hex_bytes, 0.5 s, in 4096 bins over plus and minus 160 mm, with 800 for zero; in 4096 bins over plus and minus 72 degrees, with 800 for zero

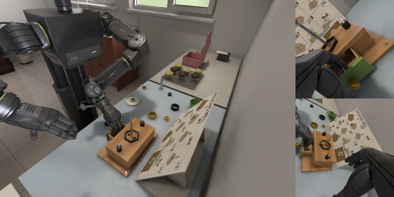R -242 319 240, 0 100 1, 97 0 25, 81, tips 13 -10 103, 18 89 104, 3 90 105, -11 90 102, -24 88 86. L -147 533 448, 5 100 1, -81 3 58, 40, tips 13 -12 104, 20 -65 105, 5 -65 105, -8 -34 53, -18 -33 47. Base. Camera 591, 2 62 79, 100 -4 0

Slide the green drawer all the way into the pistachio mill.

8008008008008008000008008008008008008008008008008008008008008008008189E56D47D781B7CE7FE8008008008008008008008008008017FF8117F980080C800800800
